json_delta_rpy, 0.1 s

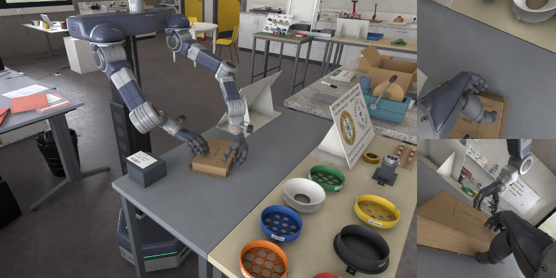R 387 -39 41, 53 0 -85, 85 0 53, 66, tips 13 5 124, 21 85 126, 4 86 125, -12 86 122, -28 88 110. L 551 -38 57, -25 -49 -84, -42 -73 55, 62, tips 15 -9 124, 21 -85 125, 4 -86 125, -13 -86 122, -25 -88 110. Base. Camera 1012 -898 730, -48 72 -50, 83 56 1

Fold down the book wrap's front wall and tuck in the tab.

{"right": {"position": {"x": 2.8, "y": 0.6, "z": 0.2}, "rotation": {"roll": 0.1, "pitch": 0.5, "yaw": 0.0}, "grip": 0.56, "thumb": {"thumb_x": 0.7, "thumb_y": 1.2, "thumb_z": -0.1}}, "left": {"position": {"x": -0.9, "y": -0.2, "z": 0.1}, "grip": 0.65, "little": {"little_x": -0.9, "little_y": -0.4, "little_z": -0.9}}}
